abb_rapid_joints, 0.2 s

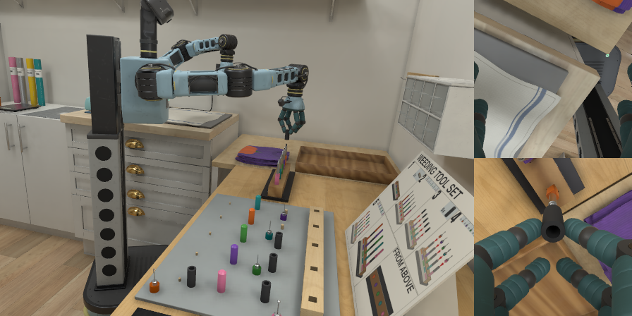R joints 94 14 -87 50 90 -96 -86, 606 -120 194, 0 0 -100, -53 85 0, 14, tips 19 -15 131, 19 15 131, -19 10 130, -19 -10 130. L joints 131 59 -107 115 -63 98 -35, 393 225 299, 0 0 -100, 0 -100 0, 112, tips 19 66 131, 19 -66 131, -19 -66 131, -19 66 131. Torso joints 623. Base. Camera 106 -1357 466, 22 93 -29, 98 -21 6
T_ROB_R: MoveAbsJ [94.4,14.2,-86.5,50.1,90.3,-96.0,-86.1], vmax, fine, tool0;
T_ROB_R: g_MoveTo 13.9;
T_ROB_R: Set_thumb [18.8,-14.8,131.2];
T_ROB_R: Set_index [18.6,15.3,131.2];
T_ROB_R: Set_middle [-18.6,10.4,130.1];
T_ROB_R: Set_ring [-18.6,-10.3,130.3];
T_ROB_L: MoveAbsJ [131.4,58.7,-106.9,115.4,-63.1,98.2,-34.5], vmax, fine, tool0;
T_ROB_L: g_MoveTo 111.7;
T_ROB_L: Set_thumb [18.6,66.1,131.0];
T_ROB_L: Set_index [18.6,-66.1,131.0];
T_ROB_L: Set_middle [-18.6,-66.1,131.0];
T_ROB_L: Set_ring [-18.6,66.1,131.0];
Set_torso [622.6];
Set_base [0.0,0.0,0.0];

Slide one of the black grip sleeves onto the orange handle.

T_ROB_R: g_MoveTo 0.0;
T_ROB_R: Set_thumb [18.8,-11.9,130.4];
T_ROB_R: Set_index [18.6,11.4,130.2];
T_ROB_R: Set_middle [-18.6,10.9,130.3];
T_ROB_R: Set_ring [-18.6,-11.0,130.4];
Set_base [0.0,-0.1,0.0];
